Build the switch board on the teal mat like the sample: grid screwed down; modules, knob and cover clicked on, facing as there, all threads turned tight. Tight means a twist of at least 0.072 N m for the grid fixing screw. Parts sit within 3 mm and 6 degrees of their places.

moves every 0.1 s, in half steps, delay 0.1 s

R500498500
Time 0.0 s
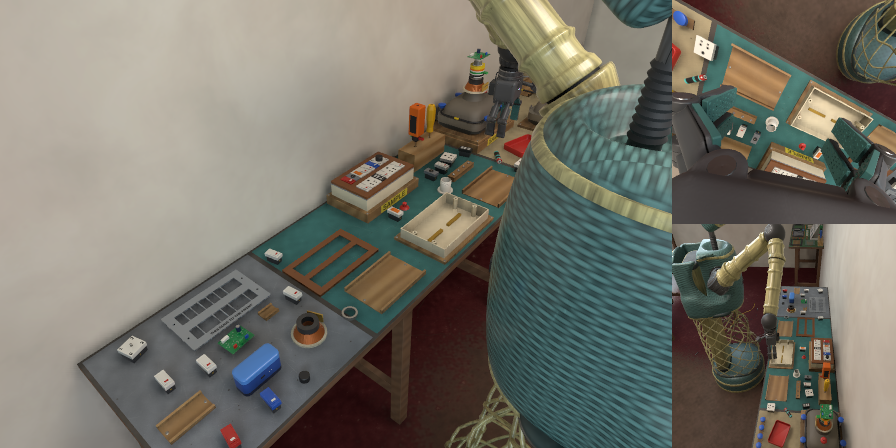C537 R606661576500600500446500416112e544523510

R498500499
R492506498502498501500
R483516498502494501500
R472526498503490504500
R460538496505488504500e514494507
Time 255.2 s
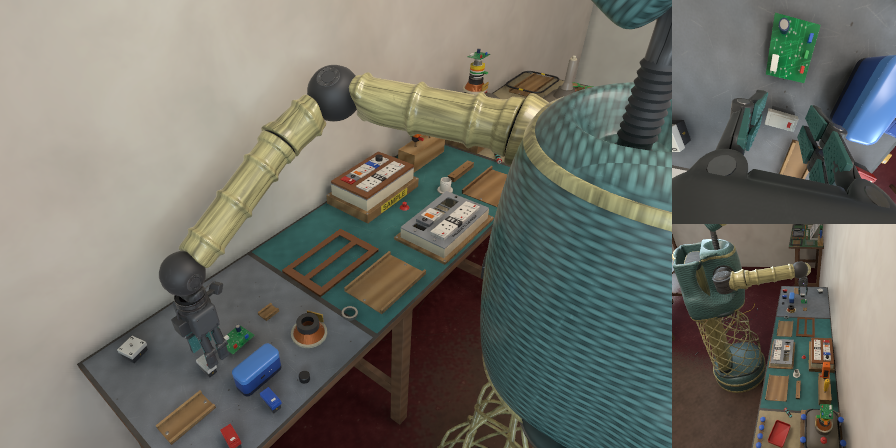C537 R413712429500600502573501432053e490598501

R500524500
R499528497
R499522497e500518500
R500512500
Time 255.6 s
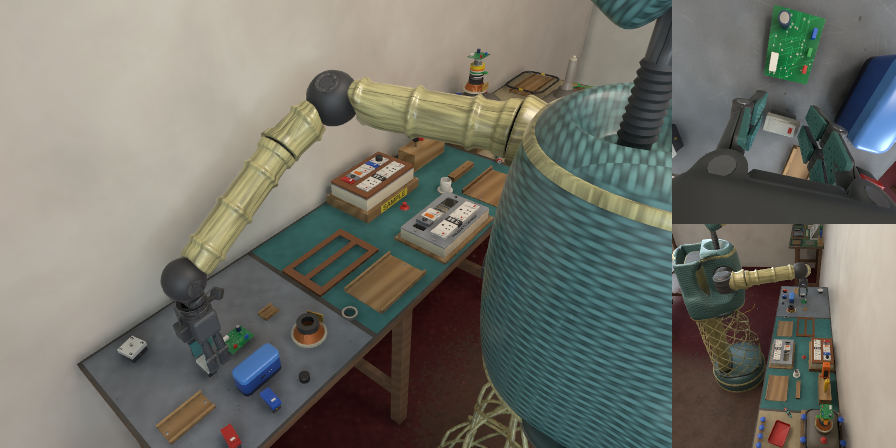C537 R412717429500600502573501432053e489601500

hold
R501500498
R501500498500500500482
hold
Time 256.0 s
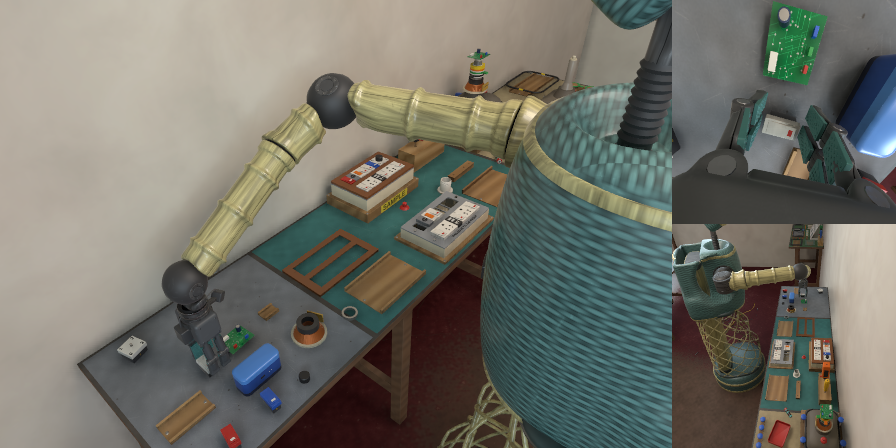C537 R412718429500600502573501432051e489603500

hold
hold
R501496498
R501472498
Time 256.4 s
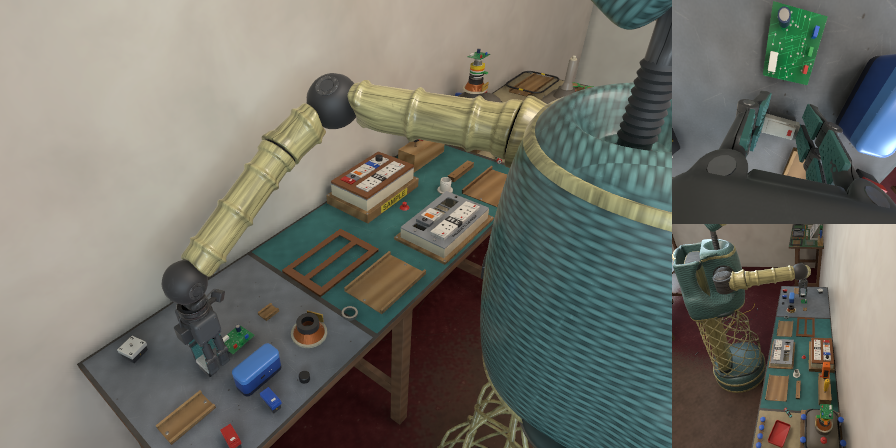C537 R412718429500600502573501432044e489602500

R502444501
R509418509e515452523
R521410517e526446537
R545432540e538446554
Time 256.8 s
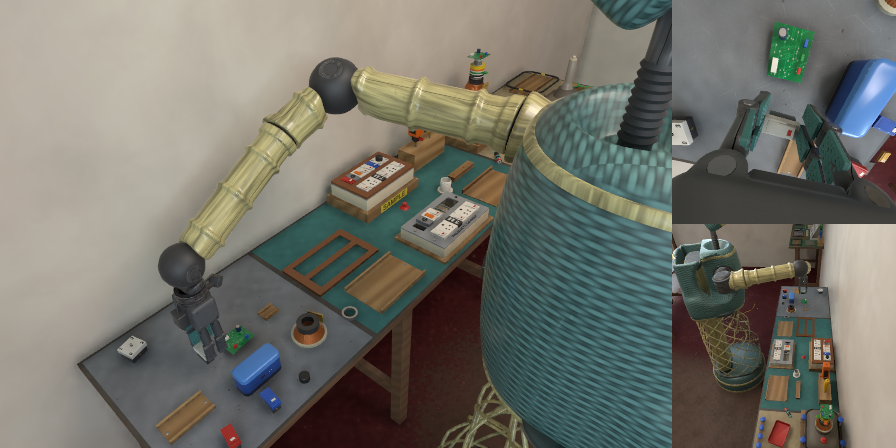C537 R415702431499600502573502432044e492592505

R569462560e549456568
R582486569e556470576
R583496571e559480575
R585500572e565478576
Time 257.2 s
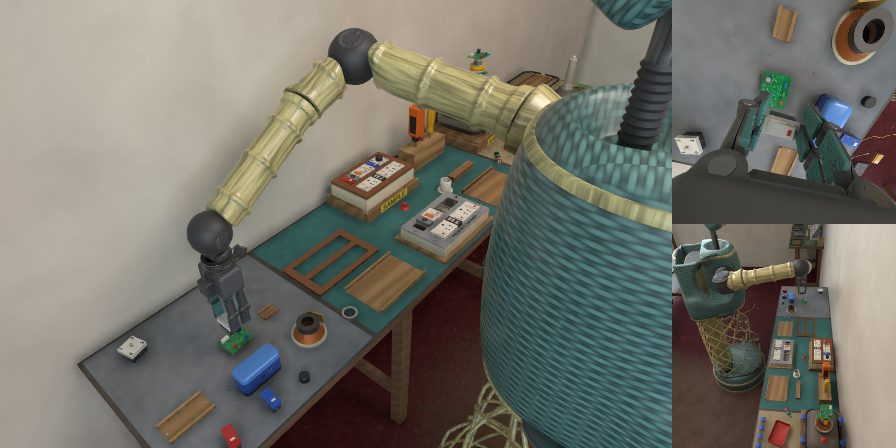C537 R429697442499600502573502432044e501585517

R585500572e567482573
R585502572e571484570
R584500574e574486567
R585500572e576486563
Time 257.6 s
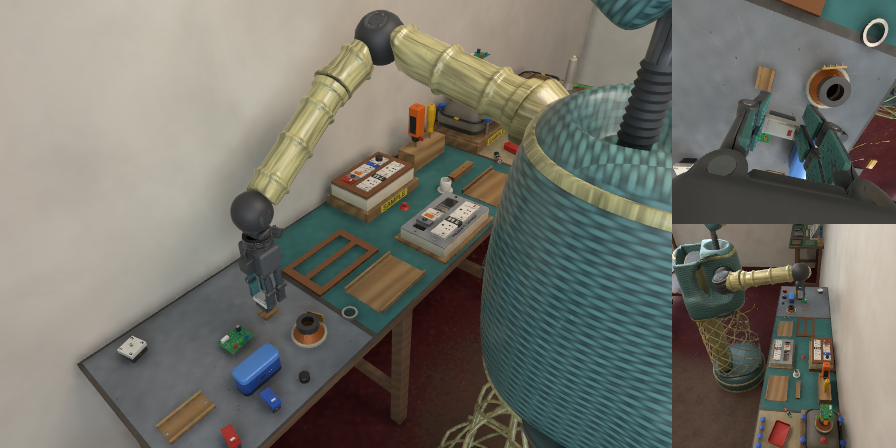C537 R447697458499600501573502432044e516581533

R583500571e578488560
R583500571e586490562
R584500570e589496559
R585500572e594496554
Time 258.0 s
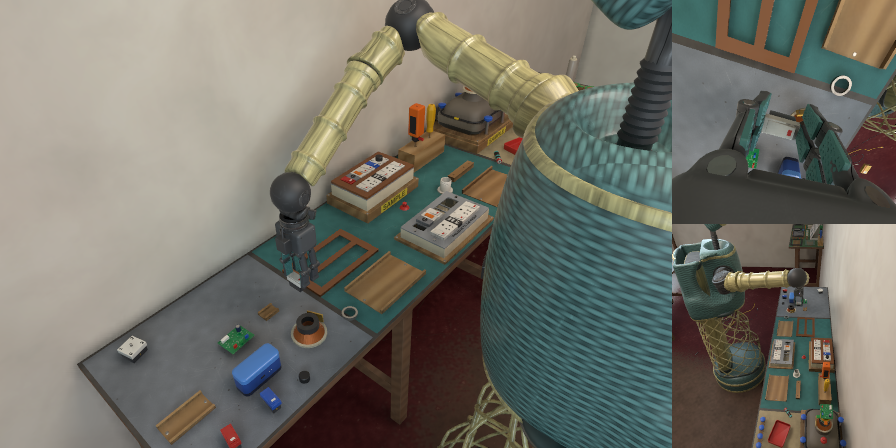C537 R466697474499600501573501432044e534578547

R583500571e597496552
R583500571e600500546
R582500569e603502543
R582500569e610508540
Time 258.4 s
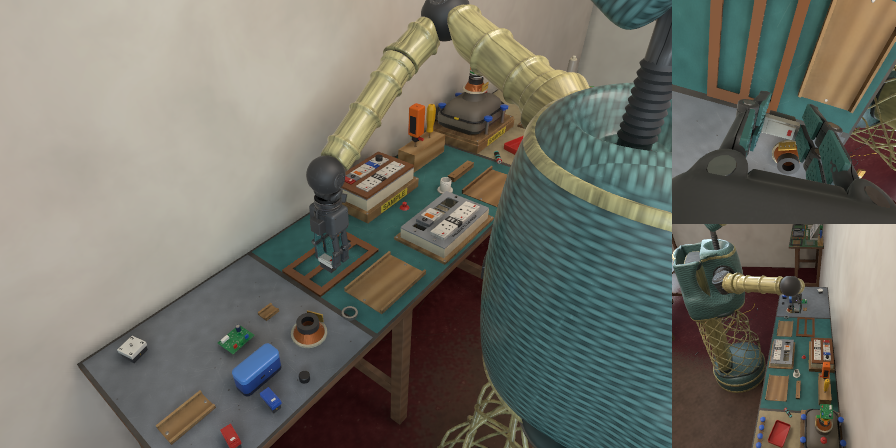C537 R484697489499600501573501432044e556578558

R581500571e616510536
R583500571e624514533
R583498571e627518526
R581500571e631524519
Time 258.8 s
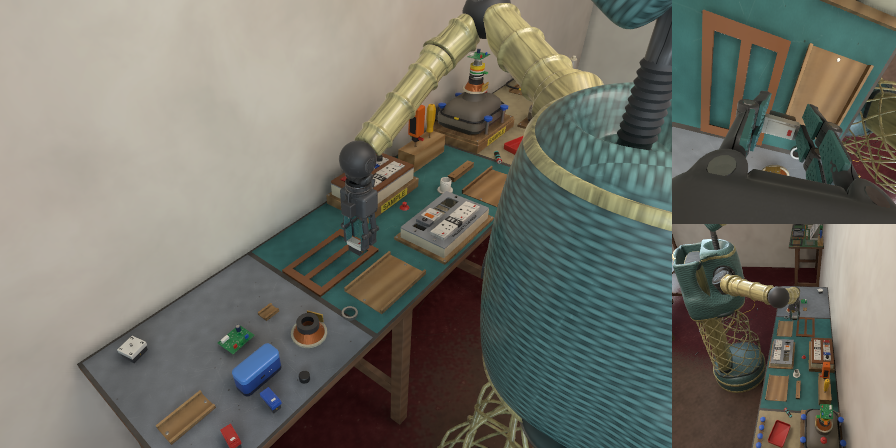C537 R503697504499600501573501432044e583580567

R581500571e636530513
R583500571e640538505
R583500571e646550497
R580500570e644560488
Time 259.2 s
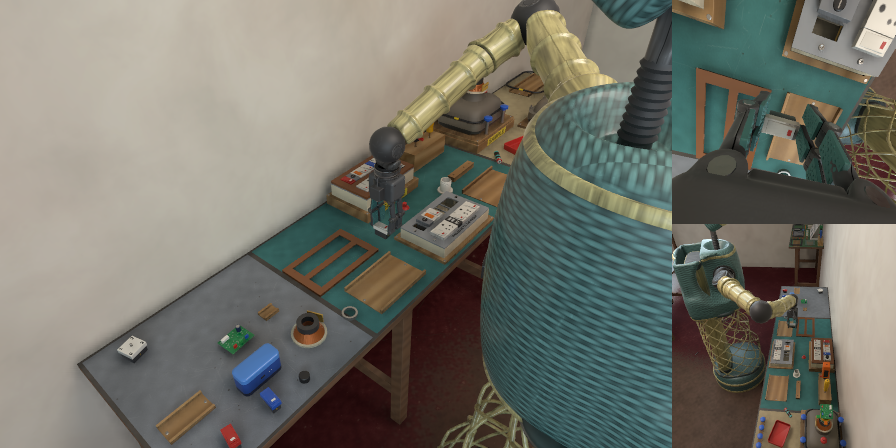C537 R521697520500600501573501432044e614587570

R576500568e644572479
R575498565
R573500564
R573500564503500499500e622592450
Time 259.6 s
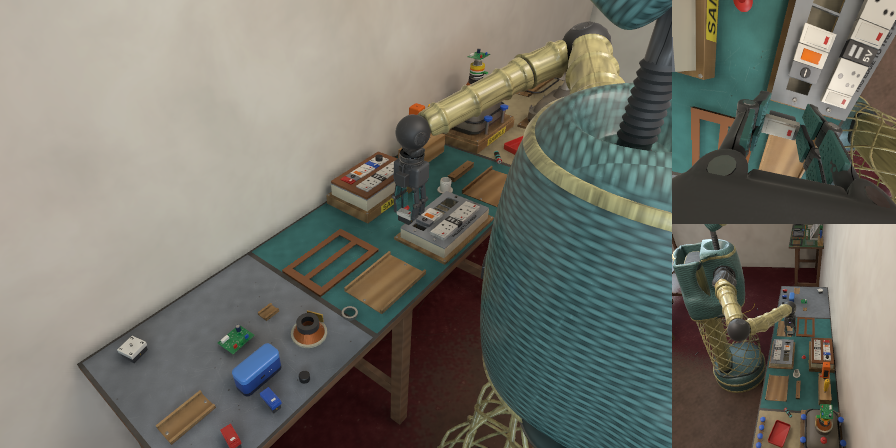C537 R538697534499600501573501432044e646603565

R580500570e621588439
R584502574
R583506571
R567518559
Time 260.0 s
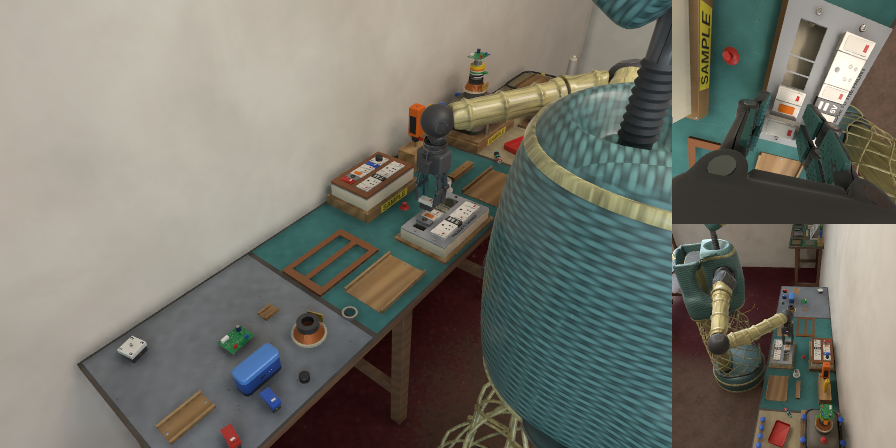C537 R558698550499600501573501432044e677627547

R540530537
R517528519
R505518507
R502506501
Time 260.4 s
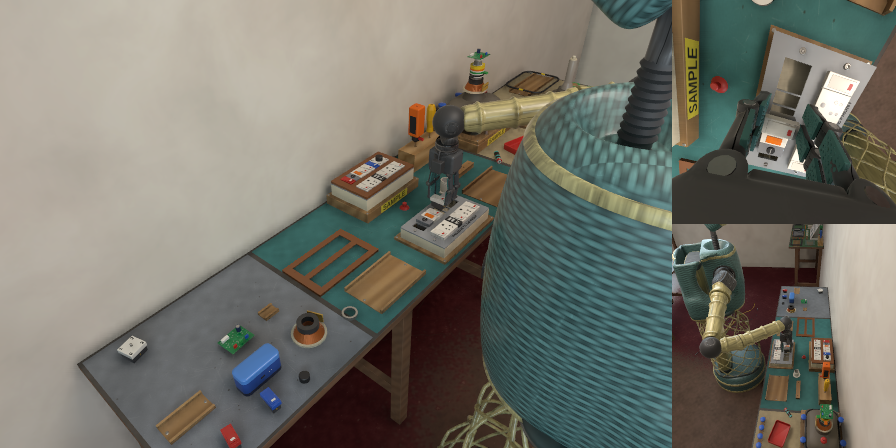C537 R563703556500600501573501432044e682629543

hold
hold
R498500499
hold
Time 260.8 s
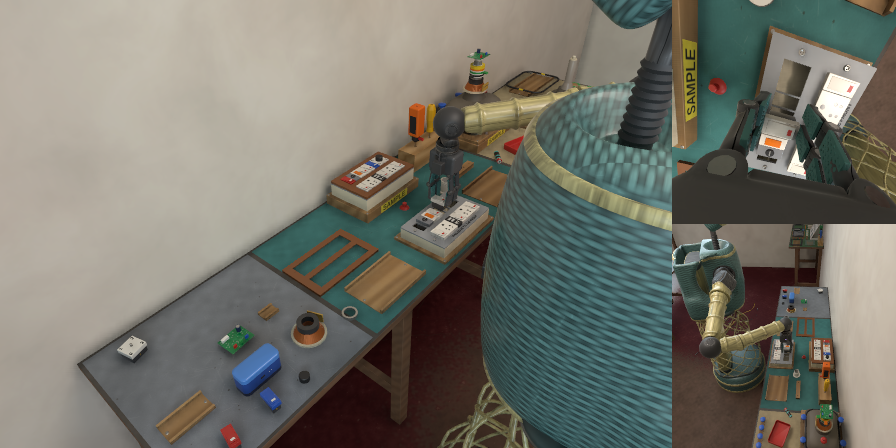C537 R564704556500600502573501432044e682629543

R498504499
R499514497
R499522497
R498522499
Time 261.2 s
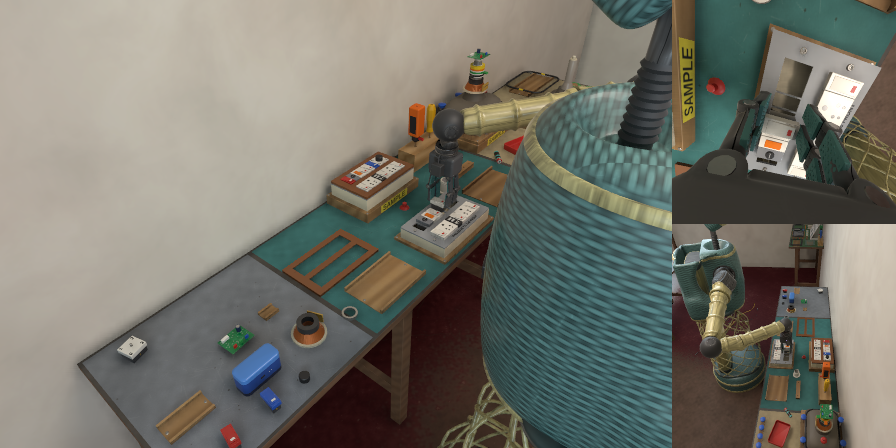C537 R563706555500600502573501432044e682629544

R500514500
R500506500
hold
hold
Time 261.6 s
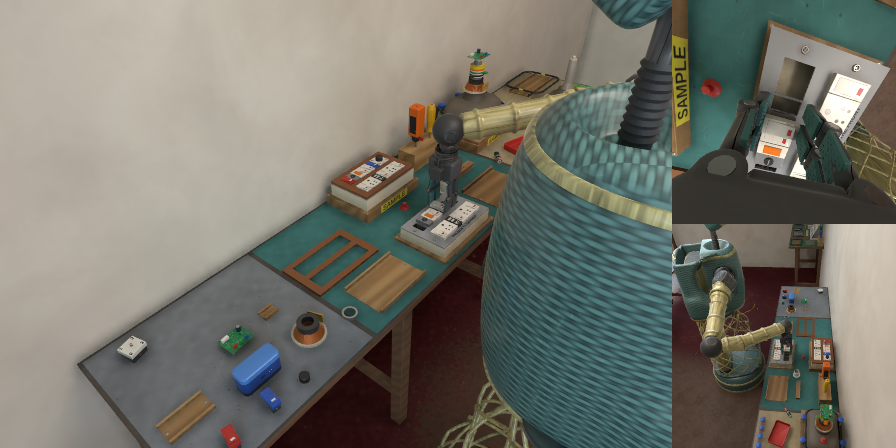C537 R563709556500600501573501432044e681628544

R501510498
R501522498
R501530498e494502504
R500530500
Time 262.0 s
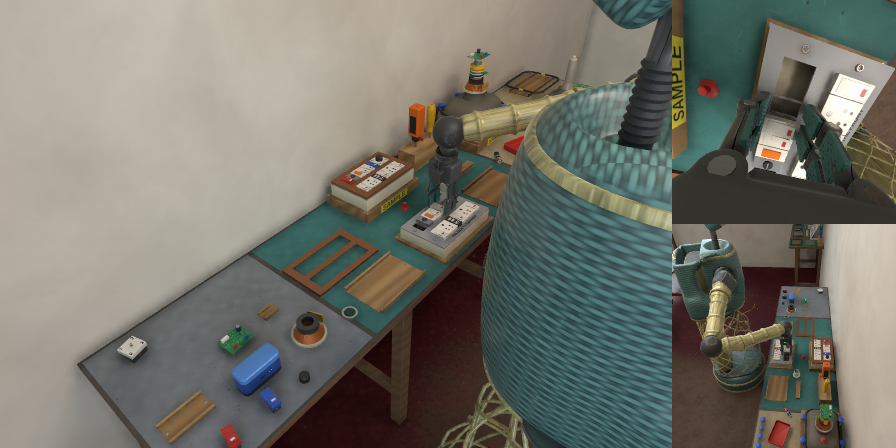C537 R563711555500600502573501432044e681628545

R501538498
R501540498
R501538498
R501534498
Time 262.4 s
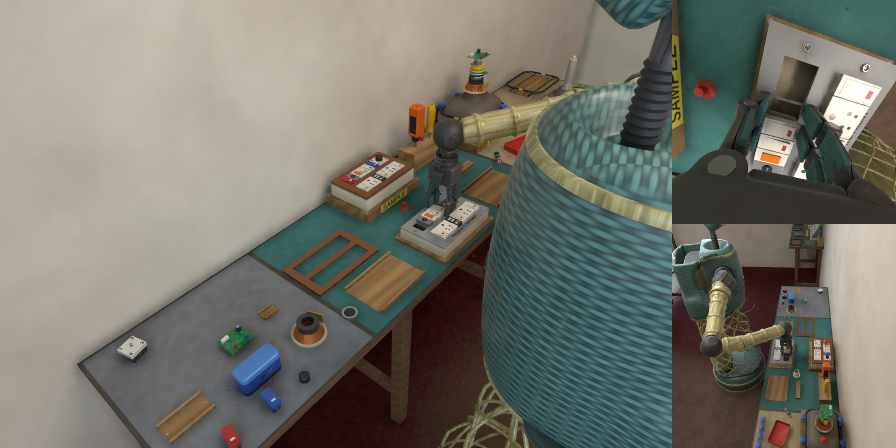C537 R563713555499600501573502432045e680628545

R501524498
R501514498
R501504498
R501496498
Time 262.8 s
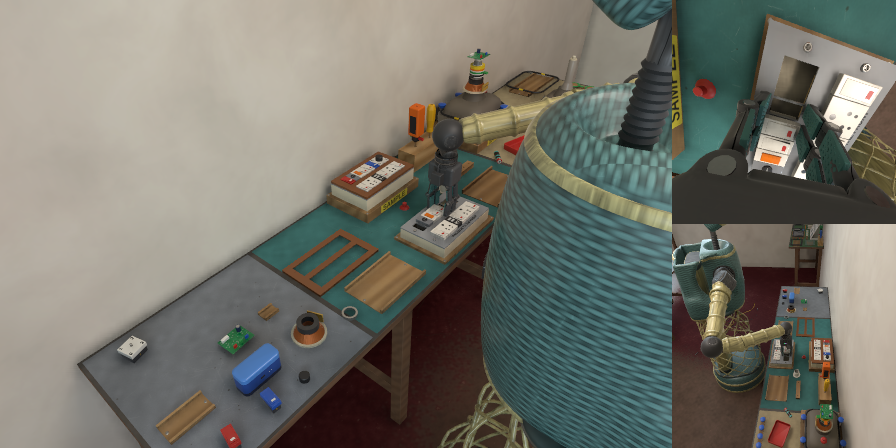C537 R563713555499600501573501432044e680628545

R501494498
hold
hold
hold
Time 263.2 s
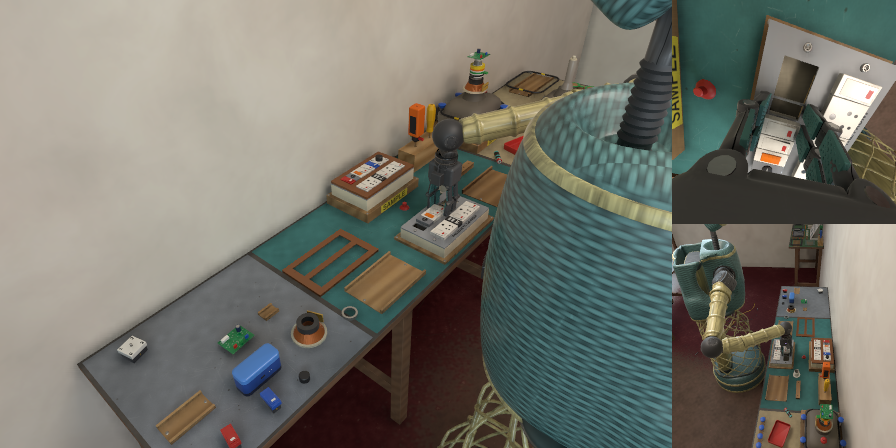C537 R564712555500600502573501432044e680628545

hold
R500498500
R500500500500498500510
R500500500500498500508
hold
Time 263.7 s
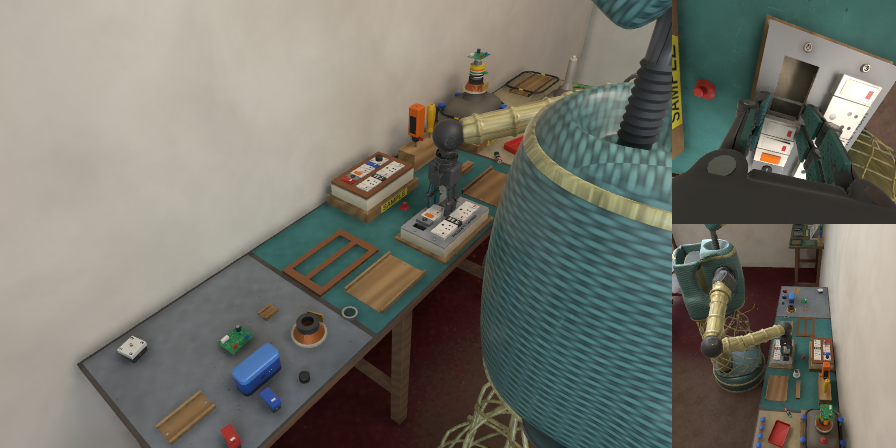C537 R564713556500600501574501432048e680628545

R501500498
R499496497
R495472496
R492450489
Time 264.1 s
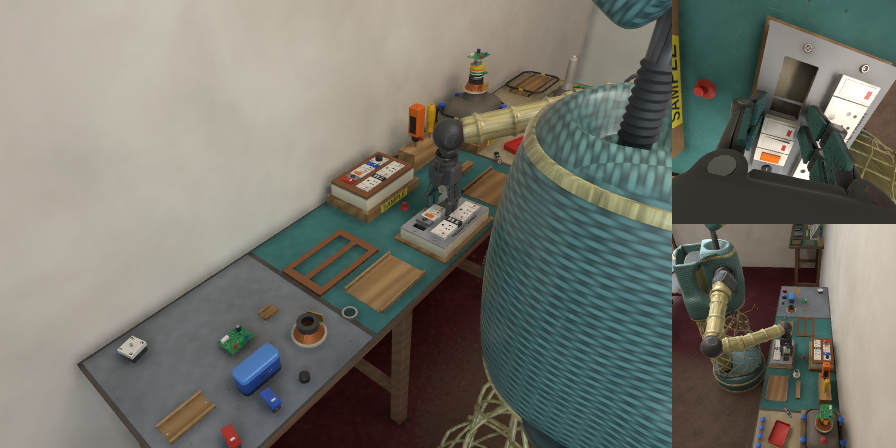C537 R564712555500600501574501432053e681628545

R471450459
R448468428501502498500e449470542
R435484413
R435496410498502499500
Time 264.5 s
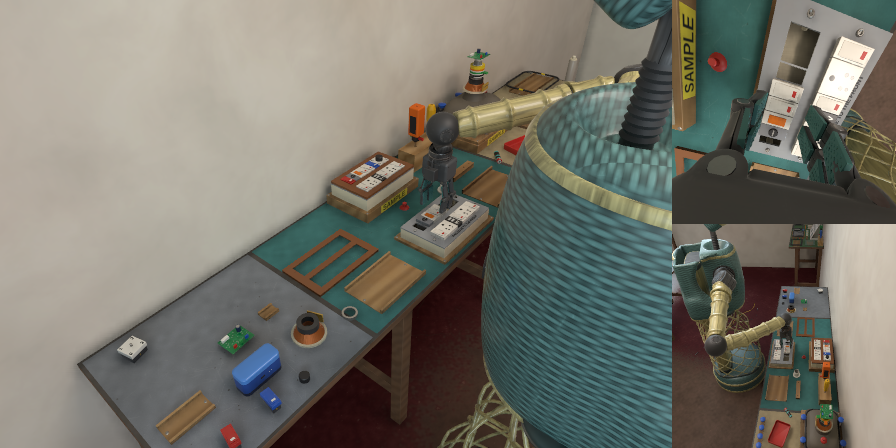C537 R554703543500600502573501432053e671622552

R439500410
R440500413499502502500
R440500418
R441500420498502499500
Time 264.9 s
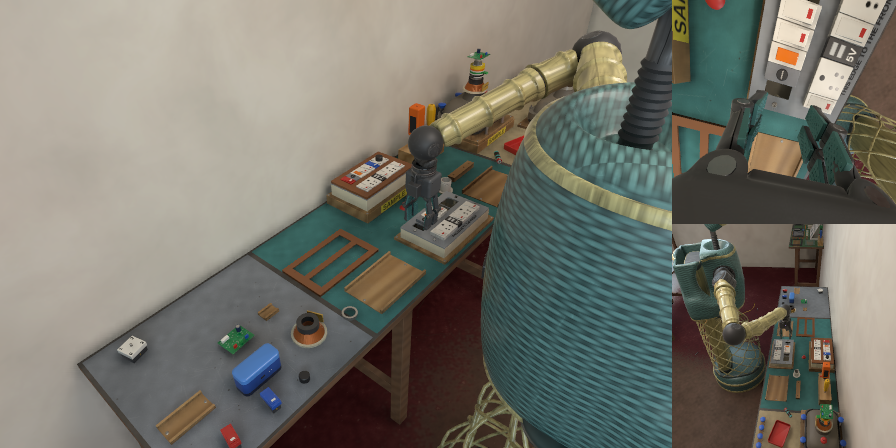C537 R542703526500600502572502431053e652608562

R440500418e354430531
R438500417
R439500415497502501500
R436500411e346458501
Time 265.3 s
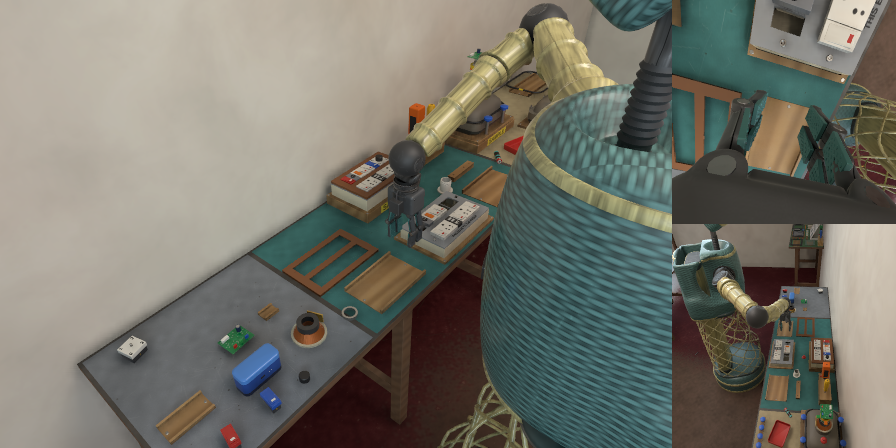C537 R529703509501600502572501430053e620592570

R434500408499502502500e344472491
R432500407e345484480
R434502408497502501500e352488470
R434500408497502501500e359490465
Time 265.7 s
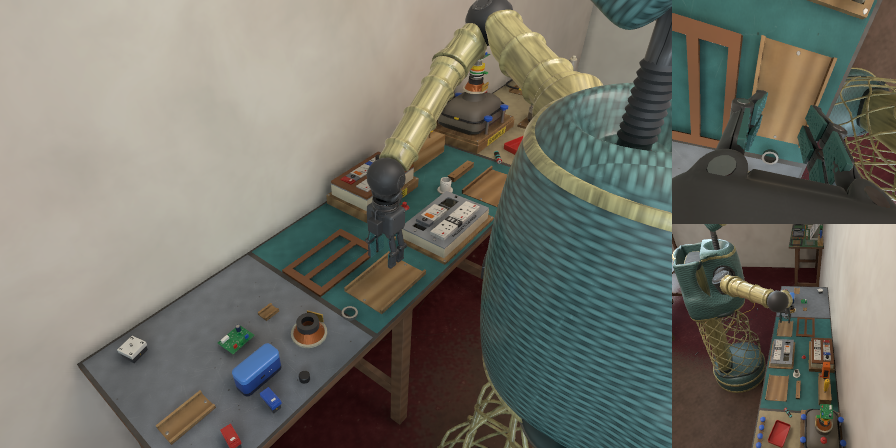C537 R514703489501600502571501429053e585585568

R434500408e366498460
R434500408499502502500e373504454
R432502407e375504446
R431500409500502500500e380506440
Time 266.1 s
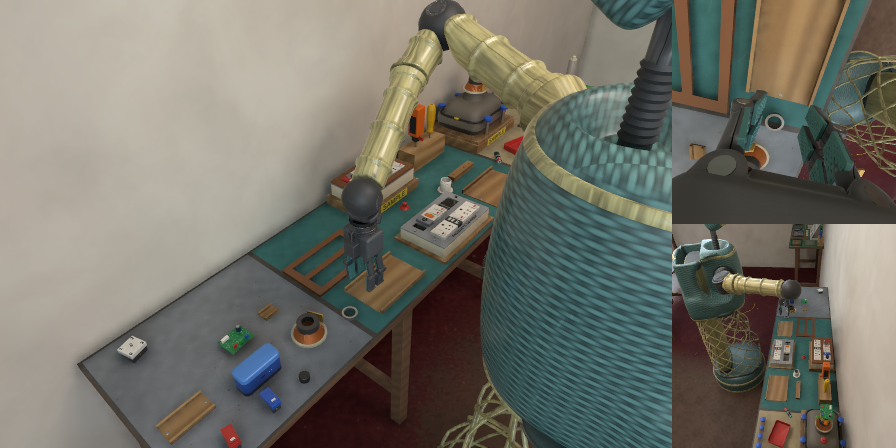C537 R500702470500600502570501428053e555584559

R432500407498502499500e391506441
R433500410497502501500e400508436
R435500410499502502500e404506431
R435500409499502502500e411510430
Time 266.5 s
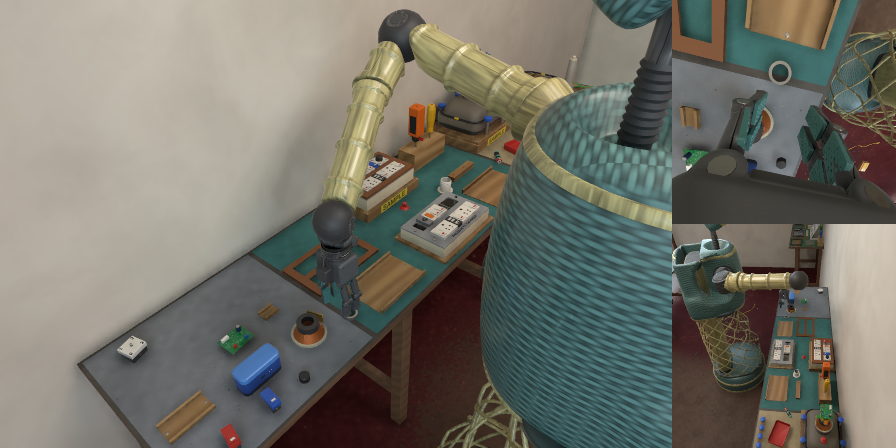C537 R485703450501600502569501427053e530585545

R434500408499502502500e417514429
R435500410e425514430
R433500410499502502500e428514425
R435500410e433514423
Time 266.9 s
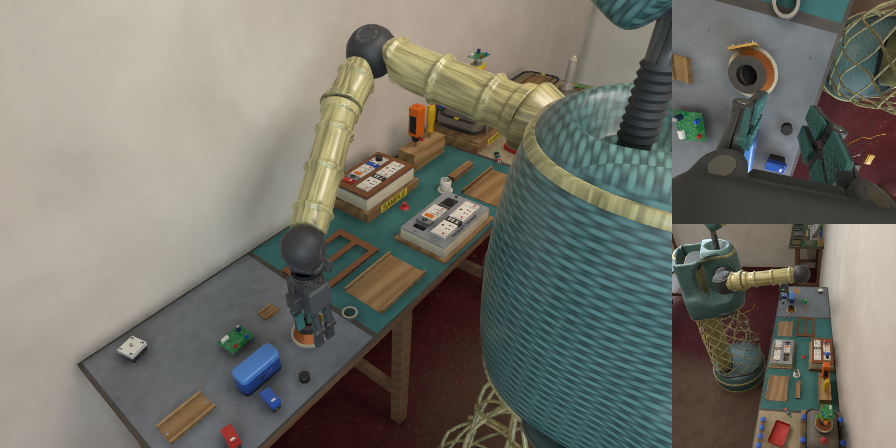C537 R470702430501600502568501426053e511587529

R435502410499502502500e436516420
R435508410e441520420
R443520421e449526426
R461540448500502500500e464538449
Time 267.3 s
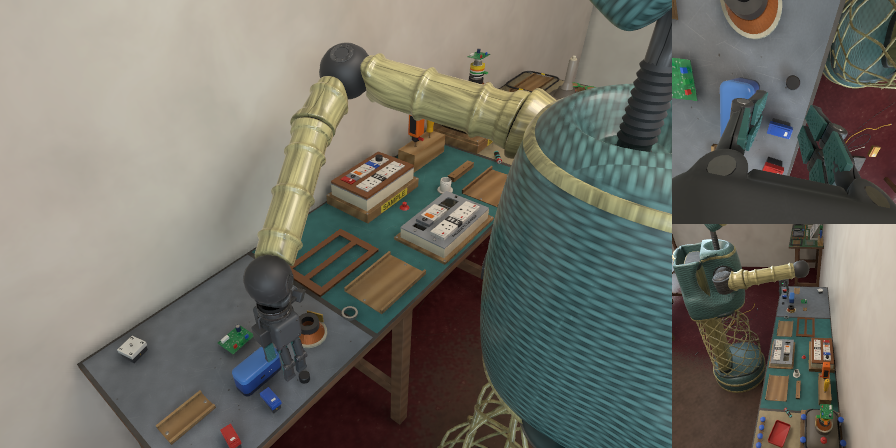C537 R455705409501600502567501425053e494593507

R477546473
R492534489
R498516499
hold
